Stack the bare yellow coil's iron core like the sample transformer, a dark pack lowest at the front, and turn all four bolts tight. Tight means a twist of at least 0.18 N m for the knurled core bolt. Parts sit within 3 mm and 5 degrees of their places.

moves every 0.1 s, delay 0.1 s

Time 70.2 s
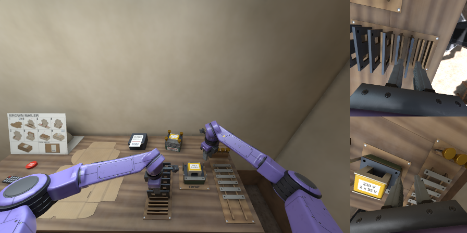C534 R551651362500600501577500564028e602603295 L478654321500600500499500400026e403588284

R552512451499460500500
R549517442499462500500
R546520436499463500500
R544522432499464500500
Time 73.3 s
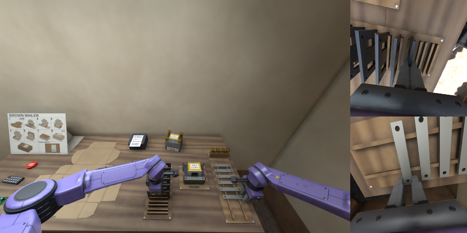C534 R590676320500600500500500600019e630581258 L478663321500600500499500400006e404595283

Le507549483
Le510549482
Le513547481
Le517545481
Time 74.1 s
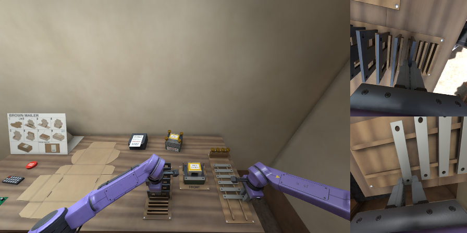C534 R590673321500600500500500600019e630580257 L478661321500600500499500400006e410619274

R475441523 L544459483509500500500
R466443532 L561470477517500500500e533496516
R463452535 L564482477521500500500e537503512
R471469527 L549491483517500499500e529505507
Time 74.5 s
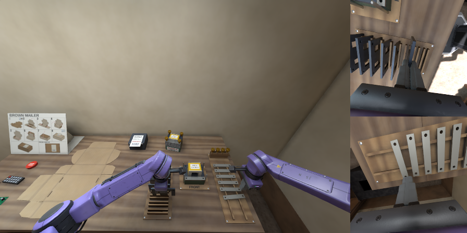C534 R585659326500600501500499600000e630580259 L488650318500600507500507400006e415616279

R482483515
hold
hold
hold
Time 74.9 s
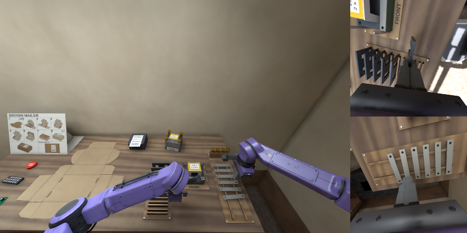C534 R577651332500600500500500600000e628586266 L500648313500598522500522402006e422617280

hold
R508509488500498500525 L510499497505500500500
R515519476500495500500 L519499494510500500500
R521530466500493500500 L528499491515500500500
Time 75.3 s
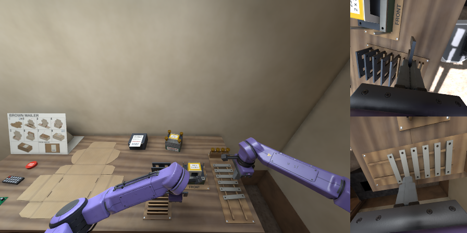C534 R577651332500600500500500600009e628585265 L500648313500598522500522402006e422617280

R522535464500493500500 L532499489519500500500
R516533472500494500500 L538501490526501500500
R509527483 L542504494533501500500e532501504
R504518493 L541507499539501500500e534501503
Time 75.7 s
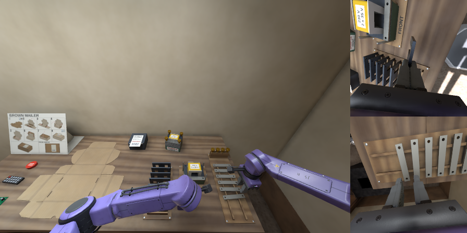C534 R584661322500600500493500600025e630579258 L510648311500590543500543410006e430617283

L538509504542501499500
R501504499 L532511508544501499500
R500501499 L527514511544501499500
L520518515545501499500e531504496
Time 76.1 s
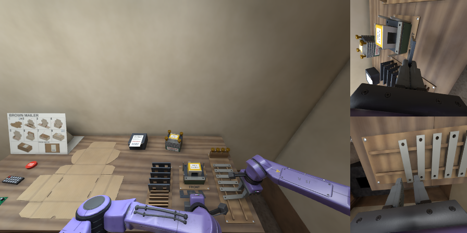C534 R584664321500600500492500600025e630580257 L520651311500569572499572431006e437617283

L515523518544501499500e530508492
L510524518540501499500e528512488
L506522516535501499500
L504517512527501500500
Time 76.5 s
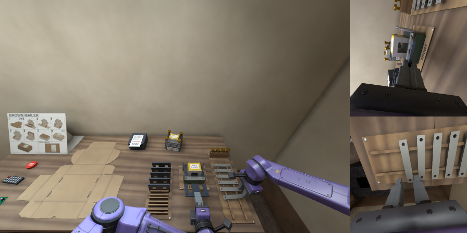C534 R584665321500600500492500600025e630580257 L526657317500531595500595469006e447618281

L502512508519501500500
hold
hold
hold
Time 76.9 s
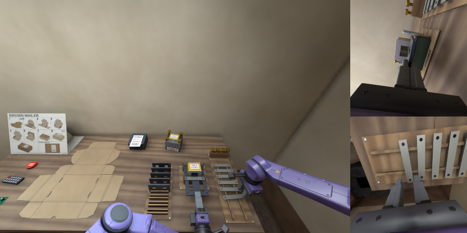C534 R584665321500600500492500600025e630580257 L527662320501507600500600493006e452621278

L499500500
hold
hold
hold
R509515501
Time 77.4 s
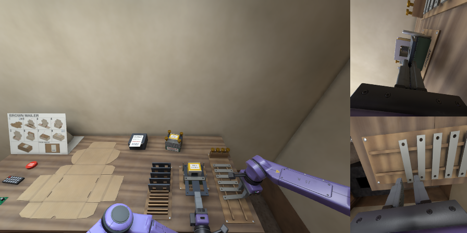C534 R584665321500600500492500600025e630580257 L527663320501507600500600493006e452621278

R518529502
R520536502
R516532501
R509521500
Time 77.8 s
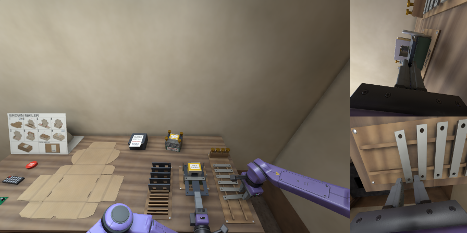C534 R589673322500600500492500600025e630582258 L527663320501507600500600493006e452621278

hold
hold
R500501499500501500475
hold
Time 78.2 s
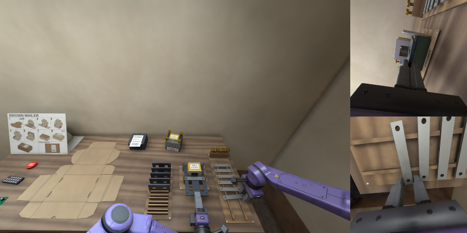C534 R590676322500600500492500600019e630582259 L527663320501507600500600493006e452621278

R500500500
R500500500500500500500
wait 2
R499481501
R495462504
R485442514500501500500
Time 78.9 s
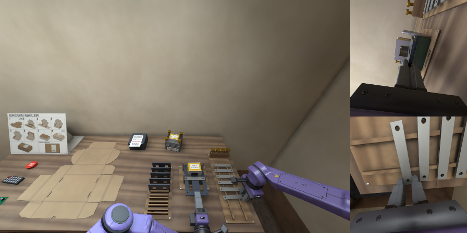C534 R590676322500600500492500600019e630582258 L527663320501507600500600493006e452621278

R472434525500503500500
R458436537500504500500
R447445546500504500500e481534548
R437461551500504500500
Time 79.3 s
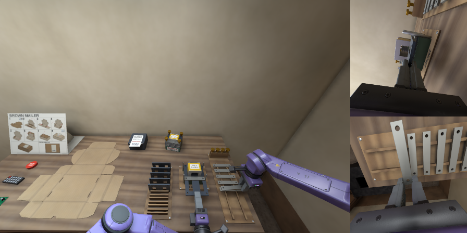C534 R583656329500600500495500600019e628584264 L527662320501506600500600494006e452621278

R430476553
R425489554500503501500 L500499500
R424496554
R428499550501502500500
